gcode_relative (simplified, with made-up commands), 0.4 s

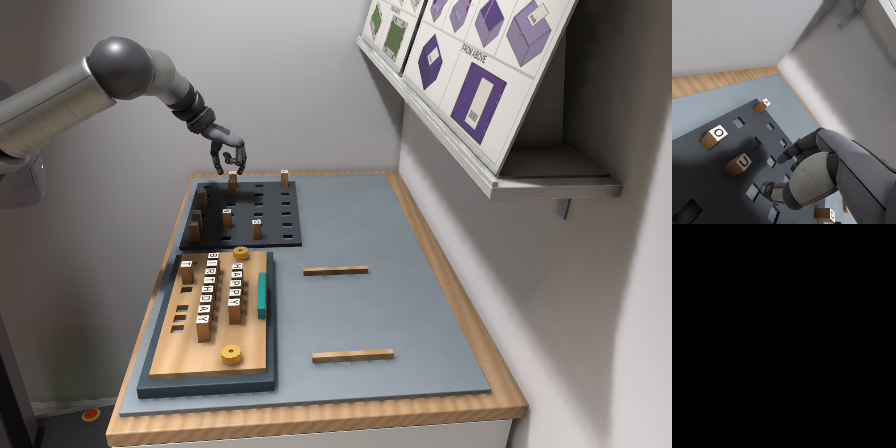R 491 70 94, -1 -1 -100, 99 -17 -1, 17, tips 13 18 105, 13 60 106, 5 36 62, -8 34 55. Base. Camera 389 -1061 552, 26 84 -47, 96 -28 3

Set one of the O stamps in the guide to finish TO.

G91 G1 X8.6 Y58.4 Z-0.3 A0.2 B-0.3 C-0.6 S17.0
